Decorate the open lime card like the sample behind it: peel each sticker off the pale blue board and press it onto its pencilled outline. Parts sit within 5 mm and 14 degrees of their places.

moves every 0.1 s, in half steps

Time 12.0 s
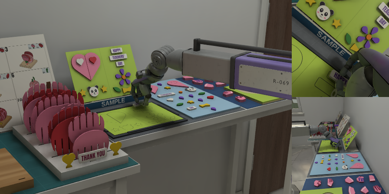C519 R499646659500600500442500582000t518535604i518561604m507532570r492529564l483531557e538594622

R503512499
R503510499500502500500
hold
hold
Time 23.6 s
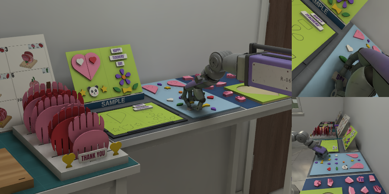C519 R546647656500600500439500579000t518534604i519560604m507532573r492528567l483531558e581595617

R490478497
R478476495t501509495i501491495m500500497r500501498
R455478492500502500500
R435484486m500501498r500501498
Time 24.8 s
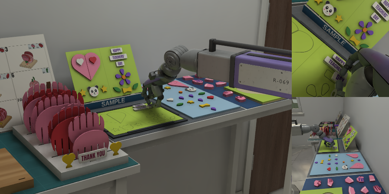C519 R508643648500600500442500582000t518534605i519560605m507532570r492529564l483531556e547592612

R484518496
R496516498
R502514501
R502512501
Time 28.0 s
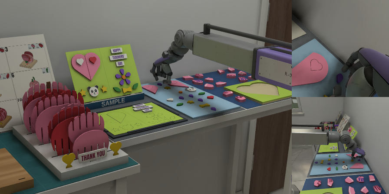C519 R518644723500600499435500576015t517524604i517572605m506536587r491532579l482532570e553592682

R496512520
hold
hold
hold
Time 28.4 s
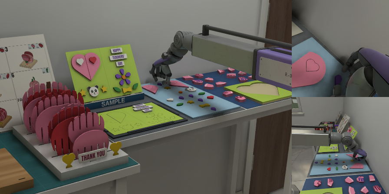C519 R518645725500600500435500576015t517524604i517572605m506536587r491532579l482532570e552594685

hold
hold
R501504498t500502500i500498500
R502510496t500505500i500495500
R501508498
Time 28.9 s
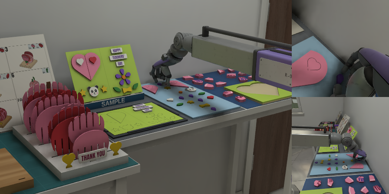C519 R518647725500600500435500576011t517527604i517569605m506536587r491532579l482532570e552595685

R501502498i501495500
Ri501495499
Rt500502500i501495499
Rt500503500i500499500
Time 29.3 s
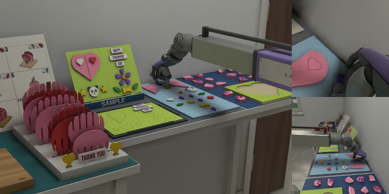C519 R518647725500600500435500576007t517529605i518565605m506536587r491532579l482532570e552596685

Rt500504500
R501498498
R501496498t501504499
hold
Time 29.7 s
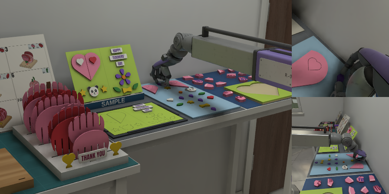C519 R518647725500600500435500576004t517532604i518565605m506536587r491532579l482532570e552595685

Rt501503499
Rt500500499i500497498
Rt500502498i501494497m500499497r501499496l501500498
Rm500498496l501499497
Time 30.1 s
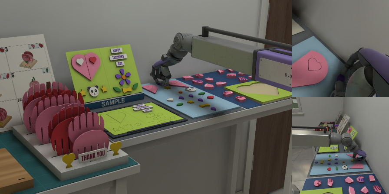C519 R518647725500600500435500576002t518532604i518563604m506535585r491531577l482532569e552595685

Rt500504498i501495498m500498496l502499496
Rt501505498i501495498m500498496r500499496l501499496
Rt501506498i501494498m500498496r500499496l501500496
Rt500507497m500499496r500499496l501499496
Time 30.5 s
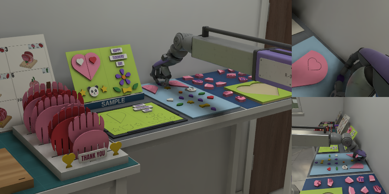C519 R518647725500600500435500576001t518532604i519563604m506533580r492530573l483531564e552595685

R501496498i501493497m500499496r500499496l501500496
Rm500499496r500499496l501500496
Rm500499496r500499496
R503496499m500499496r500499496l500500497
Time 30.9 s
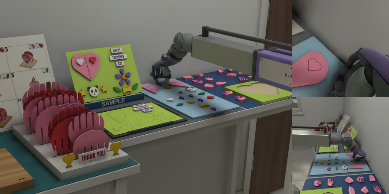C519 R518647725500600500435500576000t518532604i518563605m507532576r492529569l484531559e552595685

Rm500499496r500499496
hold
R501494498t500506497i501494497m500500497r500500496l500501499
R501488498
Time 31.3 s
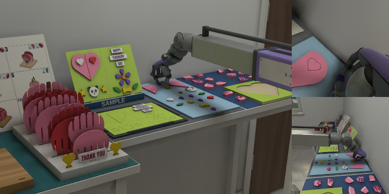C519 R518646725500600500435500576000t518532604i518563605m507531572r492528565l483531557e552595685

R500480491t500505498i501495498m500501498
R501474478r500501498l501500501
R499476456t500504498i500496498m500501501l501500502
R498482431r499501500l501500503
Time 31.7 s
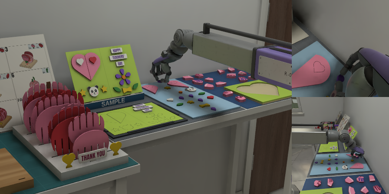C519 R518642719500600500435500576000t518532604i518563605m507532571r492529564l483531557e552592681

R496490410500502500500m500501503
R497494392r499500500l500500503
R498498385
R499498384m500500502r500501500
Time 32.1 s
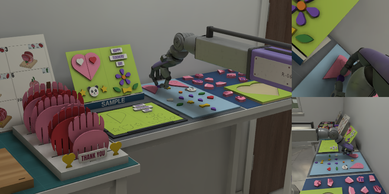C519 R517641698500600501435499576001t518532604i518563605m507533573r492529566l483531559e553591661

R499498384498502499500l501500502
R497498383l501500502
R496498384
R494498384500502500500
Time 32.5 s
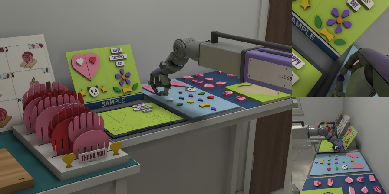C519 R516641675500600500436500577000t518532604i518563605m507533574r492530567l483531560e553591639

R490498383
R485498383
R484500389498500499500
R482504402
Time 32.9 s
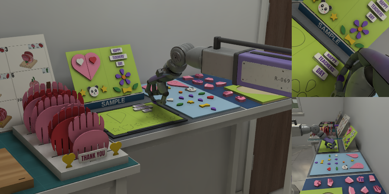C519 R513641652500600501437500578000t518532604i518563605m507533574r492530567l483531560e552591618

R482508420
R486516442
R493520467
R498520487500502500500
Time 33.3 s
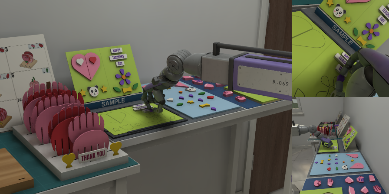C519 R510645642500600500437500578000t518532604i518563605m507533574r492530567l483531560e550593607

R499514497
R500512500
R502510501
hold
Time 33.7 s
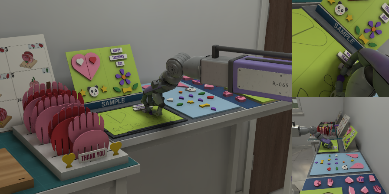C519 R510647642500600501438500578001t518532604i518563604m507533575r492530567l483531560e550595607

hold
R502504501t500503499i500497500r500499500
Rt500501500i500499500r500499500
R502500501t500499500i500501500r500500499l500500499
R502494501r500501499l500500499
R502486501t500499500i500502500
R502478501t500497500i499503501m500500503r500500502l500500502
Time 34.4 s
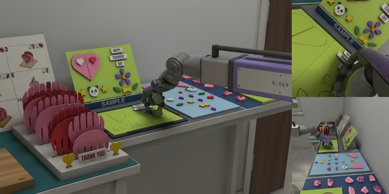C519 R510646642500600501438500578002t518531604i518564604m507533575r492530567l483531559e550594607

R506474510499506502500t500497500i499503501m500501503r499500503l500500506
R514474525499514502500m500501503l500501505
R525480547500524500500m500501503r499500503l500501507
R533490565500534500500i500501500m500501503r500501503l500501506
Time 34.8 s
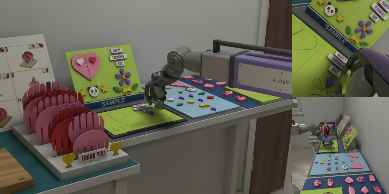C519 R512642646500600500445500583007t518528604i518567605m507534578r492530571l482531564e551591609

R540496583500544500500m500501503r500501503
R542498591500550500500m500501503r500501503l500501504
R546498595501552498500m500501503r500500502
R548498596501552498500m500501503r500500502
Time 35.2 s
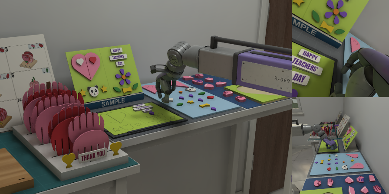C519 R520641663500600499474500597008t518528604i518568605m507535582r492531576l482532569e550590621

R548498596501552498500m500501503r500500502l501501502
R545498594502552501500m499501503
R546498597503554499500m499501503
R546498595501552498500
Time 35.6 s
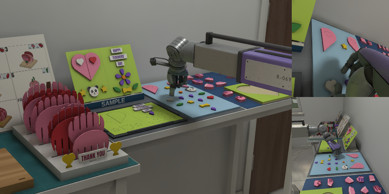C519 R530641683500600500510500600009t518528604i518568605m506536585r492532578l482533570e548590636

R541502588501548498500m500501502
R537508579500542500500
R528516558501532498500
R522518539501522498500
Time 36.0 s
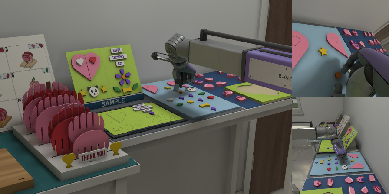C519 R537643698500600499538501592009t518528604i518568605m506536587r492532578l482533570e546592652

R509512516503510499500
R504504505
hold
R503498499500500500500
hold
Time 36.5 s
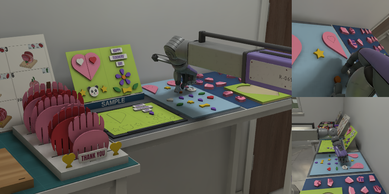C519 R538645701500600500542500591009t518528604i518568605m506536587r492532578l482533570e545594654

R500502500t499503500i500497500
R500508500t500505500i501495499
R502512501
R502508501t500503500i500495499
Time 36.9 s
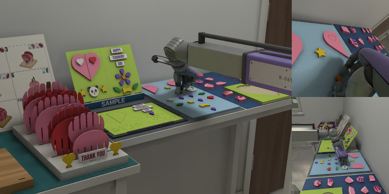C519 R538647701500600500542500591003t518532604i518564605m506536587r492532578l482533570e545595654

Ri500495499
Rt500501500
Rt500502500i501496499
Rt500503500i500501500
R501496498t500504500i500501500
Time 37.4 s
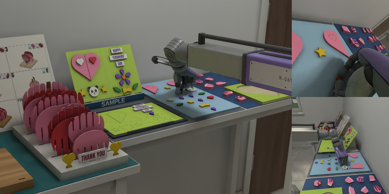C519 R538647701500600500542500591000t517535604i519560604m506536587r492532578l482533570e545596655

Rt500502500i500499500
Rt500501499i500496499m500499499r500500499
R502496501t501502497i501495498m500498496r500499496l501499497
Rl501499496
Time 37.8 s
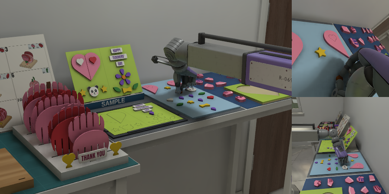C519 R538647701500600500542500591000t517536604i519559604m506536586r492531578l482532570e545595655

Rt501505497i501495497m500498496r500499496
Rt500506497i501494497m500498496r500499496l501499496
Rt499503498i500496498m500498496r500499496l502500496
Rt499503498m500499496r500499496
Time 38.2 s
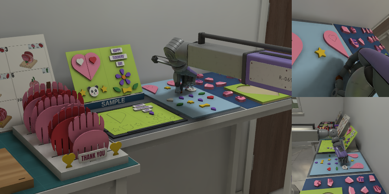C519 R538647701500600500542500591000t518536604i519559604m506533581r492530573l483531564e545595655

Rt500502499i501497499m500499496r500499496l501500497
R503490499m500500497l500500499
R502484496m500500499l500500501
R498476487i500497498
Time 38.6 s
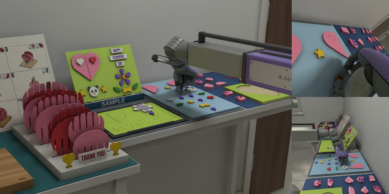C519 R538645701500600500542500591000t518536604i520559604m506533577r492529570l483531562e545594654

R490474472m500501501
R482480449
R475488428
R469494411
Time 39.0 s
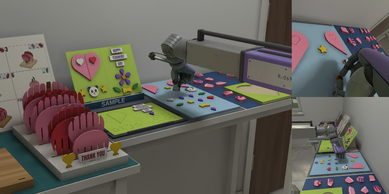C519 R535642692500600500542500591000t518536604i519559604m506534578r492529570l483531562e543591646

R465496400
R463498396
R463498396
R463498396
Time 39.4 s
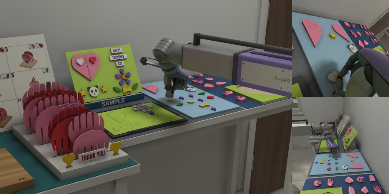C519 R527641672500600501542499591000t518536604i519559604m506534578r492529570l483531562e537591628

R463498396
R464498399t500503498m500500499
R464500399i501496498r500500498l501500500
R467502405m500500498
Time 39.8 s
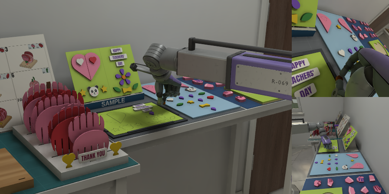C519 R519642651500600501542499591000t518536604i519559604m506534577r492529570l483531562e532591610

R470506416r500500497
R477512438497500501500
R486518458
R494520481i500497498
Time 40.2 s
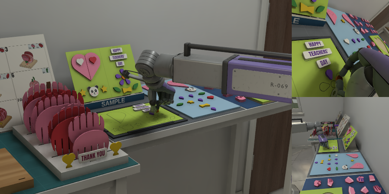C519 R514644638500600500543500590000t518536604i519559604m506534576r492529569l483531561e528593599

R499518493t500502498m500500501r499500499
R500514500m500500502r499500500l500500502
R502510501
R502506501
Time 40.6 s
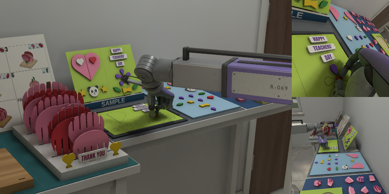C519 R514647637500600500542500591000t518536604i519559604m507534577r492529570l483531562e527595598

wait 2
R502504501t500501500i500498500r500500499
Rt500500501i500500501r500500499l500500499
R502500501t500499500i500501500r500500499l500500499
R502496501r499500500l501500500
R502488501t500498500i500502500r500500501l500500501
R504478502t500497500i499503501m500500501r500500502l500500502
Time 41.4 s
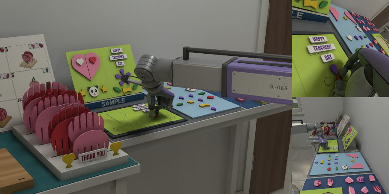C519 R514647637500600500542500591000t518535604i519560603m507534578r491529570l482531562e527595598

R513472505500504500500t500494501i499506501m500501504r500501503l500501504
R528472511500508500500t500493501i499507502m500501505r500502504l500502504
R551480518500516500500t500495501m500501505r500502504l500502504
R570490526500522500500t500498499m500501505r500501503l500501502
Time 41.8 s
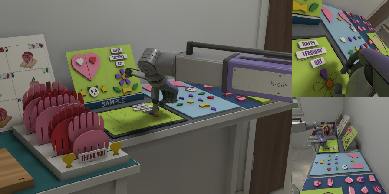C519 R518642639500600500547500588008t518528605i518567605m507535582r492531574l482532566e531591600

R586496535500526500500m500501503r500501502l500501502
R594498537500528500500m500501503r500500502l500500504
R597498539500530500500r500500502
R599498540500532500500l500500501
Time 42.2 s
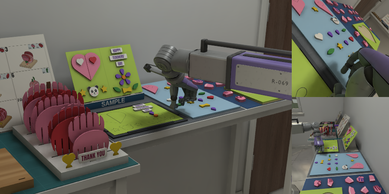C519 R536641646499600500563501578009t518528604i518568605m507536586r492531577l482532569e542590607

R599498540501532498500m500501501l500500501
R598500537501532498500
R590504535501530498500
R581510532501526498500
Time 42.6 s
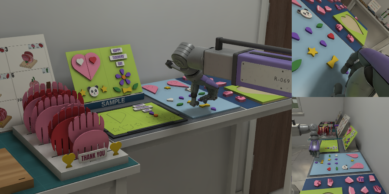C519 R555642653499600500578501562009t518528604i518568605m507536587r492531578l482532570e555591616

R562516524501520498500
R540518515500512500500
R520512506500506500500
R508504502
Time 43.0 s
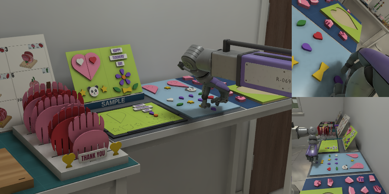C519 R564645656499600500584501554009t518528604i518568605m507536587r492531578l482532570e561593620

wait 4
R500500500
hold
hold
hold
R501506503t499503500i500496499
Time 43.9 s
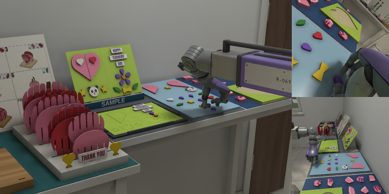C519 R564645656500600500584500554009t518528604i518568605m507536587r492531578l482532570e560594620

R501512503t500505500i501495499
R502512501
Ri500495499
Rt500502500i500495499
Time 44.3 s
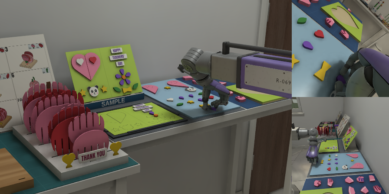C519 R564647657500600500584500554002t518533604i518562604m507536587r492531578l482532570e560595621

hold
Rt500502500i500500501
Rt500503500i500501500
R500498500t500503500
Rt500500499i500498499
R502498501t500502498i501495498m500499498r500500498l501500499
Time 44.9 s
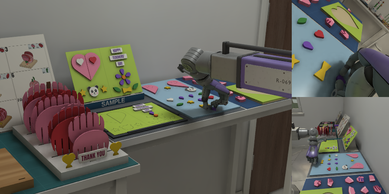C519 R564647657500600500584500554000t518535604i519560604m507536587r492531578l482532570e560595621

Rt500503497i501494497m500498496r500499496l501499496
Rt501503498i501496498m500498496
Rt501505498i501495498m500498496r500499496l501499496
Ri501494497m500498496r500499496l501500496
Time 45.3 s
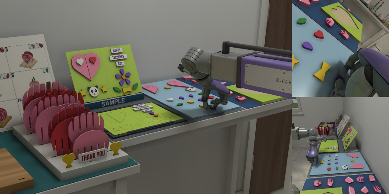C519 R564647657500600500584500554000t518535604i519559604m507534582r492530574l482531565e560595621

Rt500506497i501493497m500498496r500499496
Ri501493496m500499496r500499496l501500496
R502494501t500504498i501495498m500499496r500499496l501500496
R500488500t500502498i501497498m500499496r500499496
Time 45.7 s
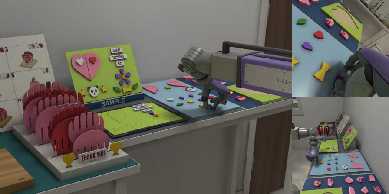C519 R564646657500600500584500554000t518535604i519559604m507533578r492529569l483531560e560595621

R495482497500496500500m500500497r500500497l501500500
R482476491500488500500m500501500r500501499l500500502
R461476484500474500500r500501500l500500503
R438482476500458500500
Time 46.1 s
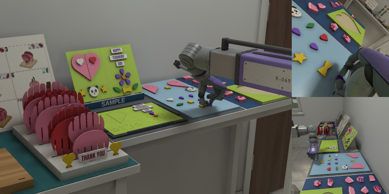C519 R559642655500600500577500564000t518536604i519559604m507533577r492530569l483531561e559591618

R418492467500444500500
R403496461500434500500
R395498459500428500500
R393498458499426502500
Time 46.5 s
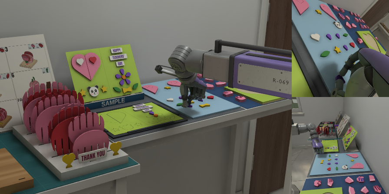C519 R539642647501600500541500591000t518536604i519559604m507533577r492530569l483531562e551591607

R393500458499426502500
R393500458501428503500i500496498
R398500461501430503500t499502498i500495498
R404502462498434504500m500500499r500500498
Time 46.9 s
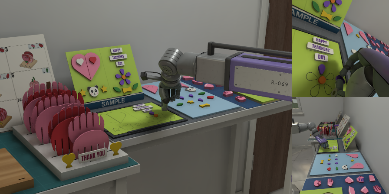C519 R518642639501600500493500600000t518536604i519559604m507533577r492530569l483531562e545591599

R423508470499446502500l501500500
R446516478499462502500
R470520488499478502500
R488520496
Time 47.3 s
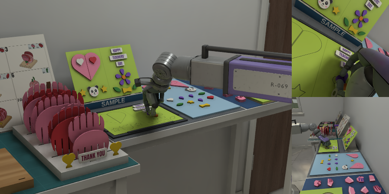C519 R508645635501600500470500595000t518536604i519559605m507533576r492530569l483531561e541593597

R498516499t500502499
R503514499t500501499i501496498m500500501r499500499l500500501
R503510499r499500500l500500502
Rm500500502
